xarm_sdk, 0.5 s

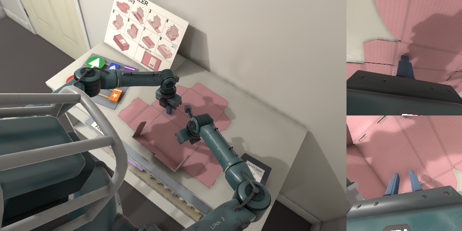R 501 -31 49, 4 26 -96, 94 -34 -5, 27. L 585 109 15, 0 -15 -99, 0 -99 15, 0. Base. Camera 65 -217 968, 46 26 -85, 62 -78 9
right.set_servo_cartesian([501.3, -31.1, 49.3, -176.8, -15.0, 69.5])
right.set_gripper_position(211)
left.set_servo_cartesian([584.6, 108.9, 15.1, 171.6, 0.1, 0.0])
left.set_gripper_position(0)
base.move(0.0, 0.0, 0.0)

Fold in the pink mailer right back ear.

right.set_servo_cartesian([531.8, -54.3, 64.5, -175.2, -10.2, 47.7])
right.set_gripper_position(0)
left.set_servo_cartesian([585.3, 108.8, 7.2, 171.5, 0.0, 0.1])
left.set_gripper_position(5)
